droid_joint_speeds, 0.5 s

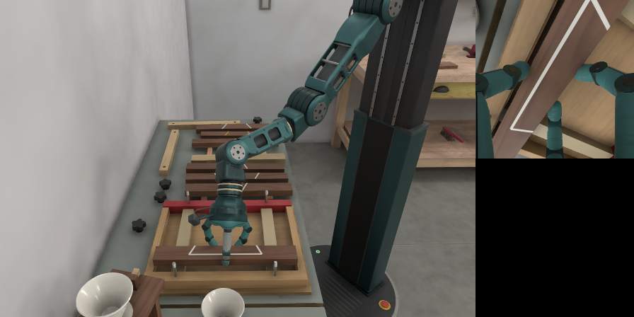R joints -2 40 45 37 -58 113, 647 76 73, 10 1 -99, -58 -81 -7, 55, tips 0 -40 153, 29 17 151, -29 17 151. Torso joints 811. Base. Camera 1008 629 739, -50 -69 -52, -81 59 -1

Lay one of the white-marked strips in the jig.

[-0.02, 0.14, -0.43, 0.13, 0.23, -0.21, 0.72, 0.000, 0.000, 0.000, 0.000, 0.000, 0.000, 0.000, 0.000, 0.000, 0.000, 0.000, 0.000, 0.000]
